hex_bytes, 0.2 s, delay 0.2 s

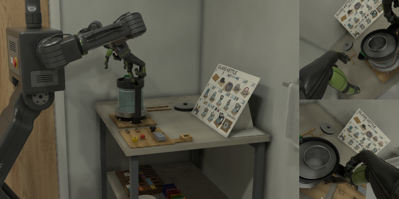R -64 405 2011, -1 100 -1, 96 1 29, 0, tips 16 40 123, 23 54 124, 6 55 124, -10 40 65, -21 40 59. L -176 374 2228, -3 100 1, -99 -2 -13, 82, tips 15 2 125, 24 -96 125, 6 -95 126, -10 -40 66, -21 -39 59. Base. Camera 623, 0 24 97, 100 0 0

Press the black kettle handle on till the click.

7FC7FF85D800800800EDE800800800800800800800800800800800800800800800800800800800800800252800800800800800800800800800800800800800800800800800800
